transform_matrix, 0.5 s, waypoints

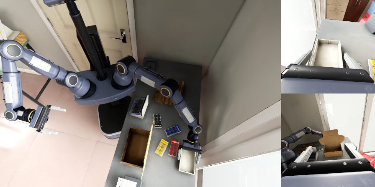R 385 -219 393, 39 90 -16, 90 -41 -12, 110. L 714 440 37, 72 -38 -58, -47 -88 0, 110. Base. Camera 758 150 1131, -49 9 -87, 25 97 -4
right matrix: 0.172 0.903 0.394 0.385 0.101 -0.413 0.905 -0.219 0.980 -0.116 -0.162 0.393; gripper: 0.110
left matrix: 0.515 -0.472 0.715 0.714 -0.276 -0.881 -0.384 0.440 0.812 0.001 -0.584 0.037; gripper: 0.110
base: 0.000 0.000 0.000

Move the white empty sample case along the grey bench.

right matrix: 0.171 0.903 0.394 0.385 0.100 -0.413 0.905 -0.219 0.980 -0.115 -0.161 0.393
left matrix: 0.515 -0.471 0.717 0.718 -0.275 -0.882 -0.382 0.439 0.812 -0.001 -0.584 0.030
